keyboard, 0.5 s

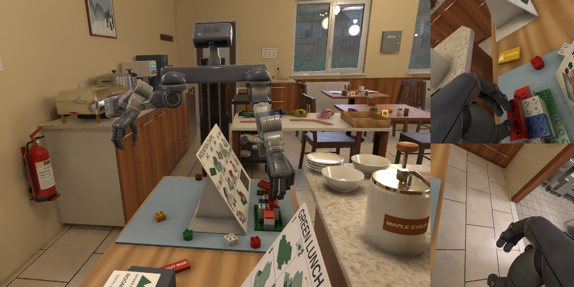R -365 330 1118, 0 100 0, -62 1 -78, 42, tips 14 18 124, 23 75 125, 6 75 125, -10 40 66, -21 39 60. L 186 440 864, 0 100 1, -14 -1 99, 12, tips 15 -34 123, 24 -61 125, 6 -61 124, -10 -40 65, -21 -39 59. Base. Camera 548, -1 29 96, 100 3 0

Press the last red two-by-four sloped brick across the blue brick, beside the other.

R> w2 L> a1 r7 w1 z5 thumb -1 8 3 index 0 -4 1 middle 0 -4 2 ring 0 0 2 little 0 0 2
